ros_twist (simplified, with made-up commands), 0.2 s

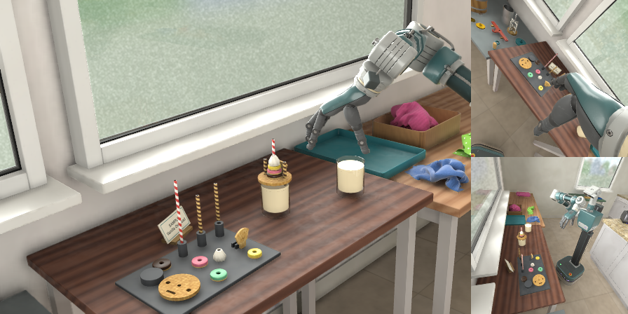R 443 67 369, 0 1 -100, 100 0 0, 96, tips 15 -12 123, 21 106 124, 4 106 125, -13 107 122, -28 104 102. Base. Camera 142 1195 816, 40 -84 -37, -91 -41 -6

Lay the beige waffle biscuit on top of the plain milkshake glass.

twist: {linear: {x: 0.010, y: 0.012, z: -0.002}, angular: {x: -0.01, y: 0.01, z: 0.00}}
gripper: {position: 0.096}
thumb: {thumb_x: 0.000, thumb_y: 0.000, thumb_z: 0.000}
index: {index_x: 0.000, index_y: 0.000, index_z: 0.000}
middle: {middle_x: 0.000, middle_y: 0.000, middle_z: 0.000}
ring: {ring_x: 0.000, ring_y: 0.000, ring_z: 0.000}
little: {little_x: 0.000, little_y: 0.000, little_z: 0.000}
cmd_vel: {linear: {x: 0.136, y: 0.139}, angular: {z: 0.00}}
